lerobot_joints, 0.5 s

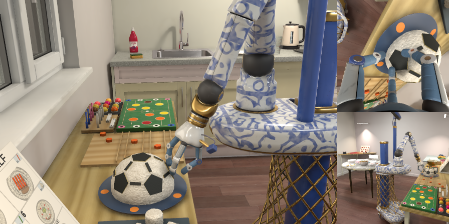R joints -77 36 -30 136 -1 -6 49, 365 256 65, 41 7 -91, 90 11 42, 44, tips 0 -27 145, 29 13 146, -29 13 146. Torso joints 576. Base. Camera 405 1156 536, -2 -95 -31, -100 3 -2
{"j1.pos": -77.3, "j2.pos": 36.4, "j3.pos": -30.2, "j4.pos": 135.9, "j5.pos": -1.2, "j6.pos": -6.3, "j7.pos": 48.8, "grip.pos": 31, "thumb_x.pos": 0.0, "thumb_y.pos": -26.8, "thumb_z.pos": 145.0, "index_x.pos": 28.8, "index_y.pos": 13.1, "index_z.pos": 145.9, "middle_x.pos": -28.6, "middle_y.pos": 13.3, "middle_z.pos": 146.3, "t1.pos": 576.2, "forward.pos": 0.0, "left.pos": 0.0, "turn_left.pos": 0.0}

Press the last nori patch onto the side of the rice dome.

{"j1.pos": -77.0, "j2.pos": 36.7, "j3.pos": -29.9, "j4.pos": 135.7, "j5.pos": -1.2, "j6.pos": -6.4, "j7.pos": 48.8, "grip.pos": 20, "thumb_x.pos": 0.0, "thumb_y.pos": -26.5, "thumb_z.pos": 144.6, "index_x.pos": 20.7, "index_y.pos": 11.9, "index_z.pos": 143.9, "middle_x.pos": -20.3, "middle_y.pos": 12.3, "middle_z.pos": 144.1, "t1.pos": 576.2, "forward.pos": 0.0, "left.pos": 0.0, "turn_left.pos": 0.0}
